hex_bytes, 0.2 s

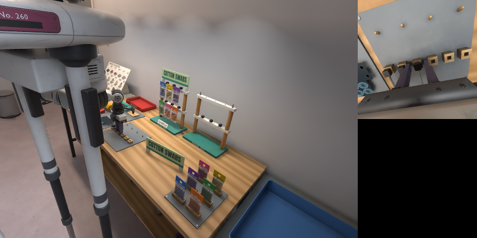R -315 586 938, 0 100 0, 70 0 -71, 34. Base. Camera 1404, 4 45 89, 100 -10 0

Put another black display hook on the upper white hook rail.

80080080581C7FB800FFF800800800
